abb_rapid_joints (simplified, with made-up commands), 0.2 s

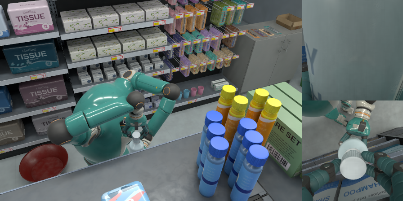R joints -7 138 55 109 -30 93 -157, 278 -198 1230, -8 10 -99, 88 48 -2, 28, tips 0 -23 145, 12 20 146, -12 22 146. L joints 122 10 -124 118 -44 -71 -116, 288 -247 1027, 18 -98 2, -98 -18 3, 12, tips 0 18 142, 12 -10 143, -12 -12 143. Torso joints 473. Camera 641 -889 2078, -30 71 -64, 92 39 1
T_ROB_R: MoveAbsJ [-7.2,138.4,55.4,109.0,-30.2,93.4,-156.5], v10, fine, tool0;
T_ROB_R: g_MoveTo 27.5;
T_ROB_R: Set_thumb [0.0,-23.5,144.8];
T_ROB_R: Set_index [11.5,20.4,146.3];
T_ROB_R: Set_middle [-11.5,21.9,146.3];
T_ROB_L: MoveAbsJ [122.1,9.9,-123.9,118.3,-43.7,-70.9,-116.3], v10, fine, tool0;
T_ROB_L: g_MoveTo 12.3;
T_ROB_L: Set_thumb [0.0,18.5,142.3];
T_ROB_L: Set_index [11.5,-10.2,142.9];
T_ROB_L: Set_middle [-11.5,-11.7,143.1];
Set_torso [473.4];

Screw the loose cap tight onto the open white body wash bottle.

T_ROB_R: MoveAbsJ [-7.4,139.9,57.6,111.4,-33.9,93.7,-153.4], v50, fine, tool0;
T_ROB_R: g_MoveTo 12.5;
T_ROB_R: Set_thumb [0.0,5.4,131.9];
T_ROB_R: Set_index [11.5,-2.5,137.3];
T_ROB_R: Set_middle [-11.5,-2.1,136.3];
T_ROB_L: MoveAbsJ [122.6,10.0,-123.8,118.6,-43.1,-70.4,-116.2], v20, fine, tool0;
T_ROB_L: g_MoveTo 0.0;
T_ROB_L: Set_thumb [0.0,-5.3,130.5];
T_ROB_L: Set_index [11.5,1.2,139.3];
T_ROB_L: Set_middle [-11.5,-1.6,140.1];
